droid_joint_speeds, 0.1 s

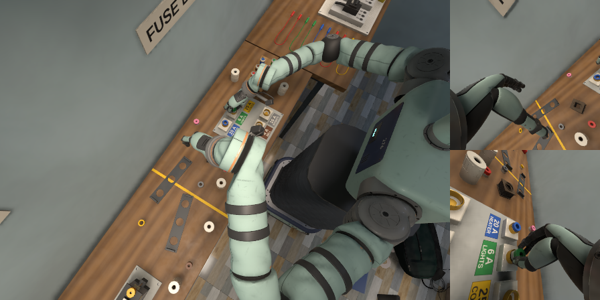R joints 63 30 -56 90 68 -71 29, 543 3 59, 13 -9 -99, 58 82 0, 15, tips 14 24 104, 19 52 105, 3 51 105. L joints 81 86 -47 117 110 -98 83, 488 276 324, 0 0 -100, -100 0 0, 81, tips 13 10 103, 18 -89 104, 3 -90 105. Torso joints 250. Base. Camera 370 397 860, 14 -27 -95, -86 -51 2

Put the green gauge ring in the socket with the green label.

[0.05, -0.02, 0.03, -0.21, 0.38, 0.01, -0.18, 0.99, 0.000, 0.000, 0.000, 0.000, 0.000, 0.000, 0.000, 0.000, 0.000, 0.00, 0.00, 0.00, 0.00, 0.00, 0.00, 0.00, 0.00, 0.000, 0.000, 0.000, 0.000, 0.000, 0.000, 0.000, 0.000, 0.000, 0.000, 0.000, 0.000, 0.00]
